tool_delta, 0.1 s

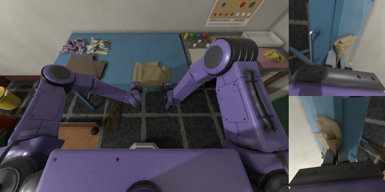R 133 623 459, -18 50 85, 10 87 -49, 13. L -56 622 461, 1 50 87, 0 -87 50, 12. Base. Head 0 60. Camera 1435, 0 87 50, 100 0 0

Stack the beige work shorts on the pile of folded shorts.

R500491495500500500493 L500509495500500500494 B500500500
